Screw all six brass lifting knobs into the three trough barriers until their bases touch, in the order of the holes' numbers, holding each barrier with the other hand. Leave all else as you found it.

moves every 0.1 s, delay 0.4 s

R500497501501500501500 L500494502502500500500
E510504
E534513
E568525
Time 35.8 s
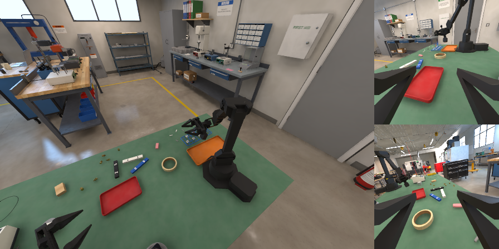C541 R492630387406507466467513593066 L406642284561509579578508438066 E457539

E599536
E618543
E619543
E603537
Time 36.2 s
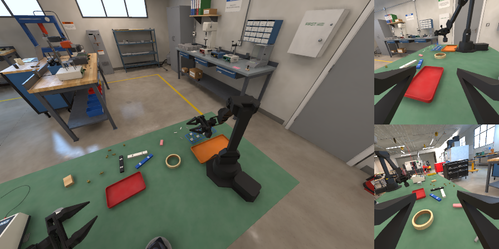C542 R499629387405507470471513595066 L408641289565509576575508435066 E461541

E571526
hold
hold
hold
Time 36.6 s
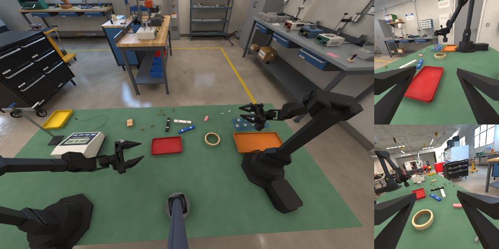C550 R571624370401507515516513598066 L447636321591509540539508408066 E489551

hold
hold
hold
R501496501
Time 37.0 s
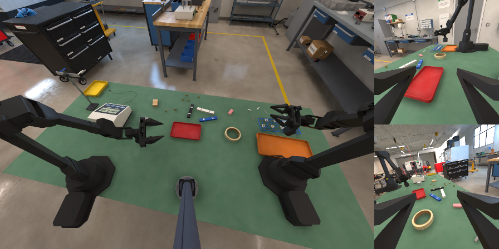C555 R601619355408507538539513591066 L468631338598509516516508402066 E500555

R504491500
R508483499502500499500
R514472497
R519461495
R522453493
R524448492503501498500
R523445492
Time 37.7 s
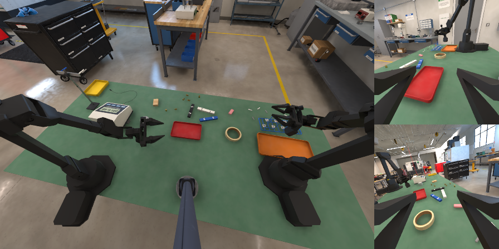C555 R602617354408507538539514591066 L469631338598509516515508401066 E500555

R521444494504499496500
R513442499506495491500
R505440506510490485495
R495438516514485479500
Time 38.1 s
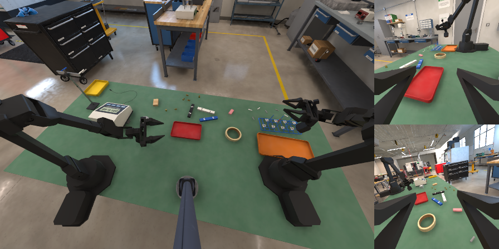C555 R609605352408507539539514591066 L469631338598509516515508401066 E500555

R486438524519479474495
R478440529524474470500
R473445532528470468497
R468454533531466468500
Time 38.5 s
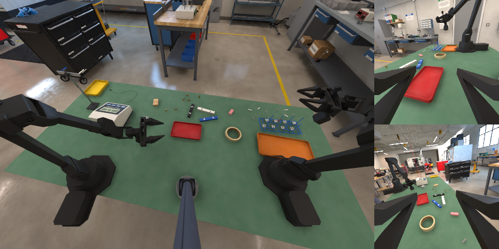C555 R613588352407514534535507593061 L469631338598509516515508401066 E500555

R463465535534463469496
R460481535536461471500
R458495536537459473497
R456511535537458475500
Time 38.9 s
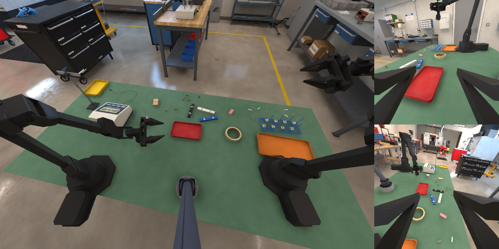C555 R607571361408538514506477597054 L469631338598509516515508401066 E500555

R454523534536459478500
R453536531533460481500
R454545528530461484497
R456551524528463486500
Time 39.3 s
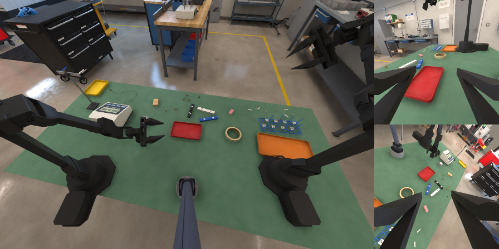C555 R595567373422563496455449573047 L469631338598509516515508401066 E500555

R458553521527465488500
R459555518525467489500
R459556517523468490500
R458557514521469491500
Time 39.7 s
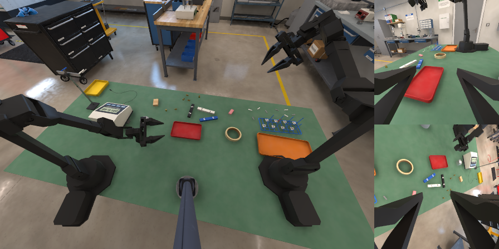C555 R581580383440580490421444525044 L469631338598509516515508401066 E500555

R458558512521470492500
R457558510520471493500
R457556510520471494500
R455556508519471495500
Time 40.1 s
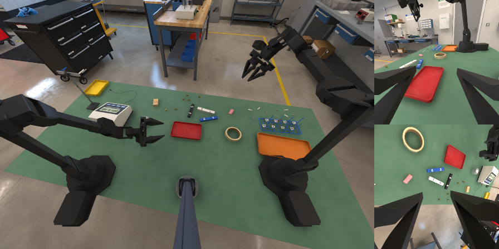C555 R568598389454588493414453479044 L469631338598509516515508401066 E500555

R454556506519472495500
R453555504518472495500
R453554501518473495500
R454552500517473496500
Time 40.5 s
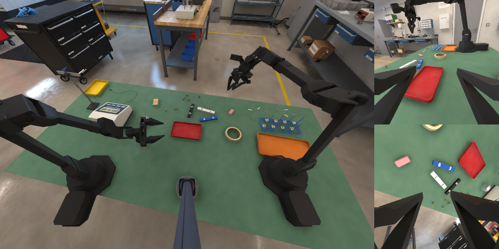C555 R555617392463593498424468443044 L469631338598509516515508401066 E500555

R458548498517475497500
R466539498514479498500
R475527498511485498500
R485513499507491499500
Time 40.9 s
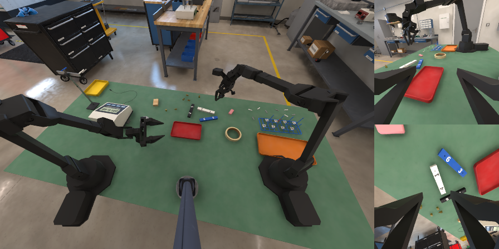C555 R541636394468595505444485418044 L469631338598509516515508401066 E500555

hold
hold
hold
R499499504501500501496 L501494501
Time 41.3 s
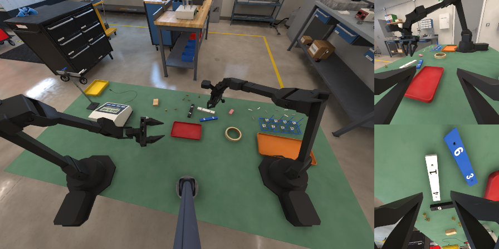C555 R531650393469595511464499407044 L469631338598509516515508401066 E500555

R501504506501500501491
R501512508
R500516509502501502500
R498518507
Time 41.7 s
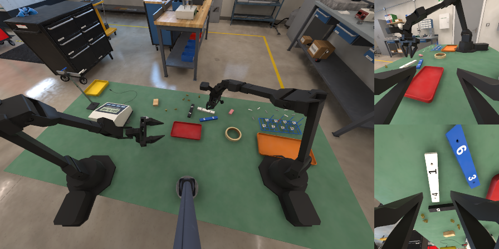C555 R530651393470595512466500406044 L469631338598509516515508401066 E500555

R496517503502500501500
R494513501501499501500
R493508500
hold
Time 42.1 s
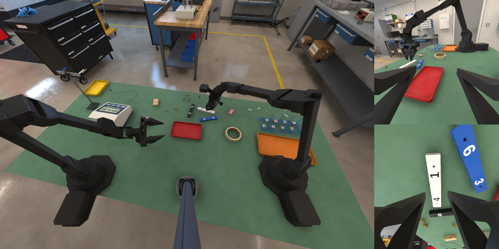C555 R530657394470595512466500406035 L469631338598509516515508401066 E500555

hold
hold
hold
R495493501502499502464
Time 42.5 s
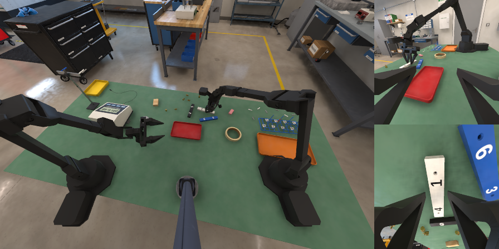C555 R530662394470595511465500406035 L469631338598509516515508401066 E500555

hold
hold
hold
hold
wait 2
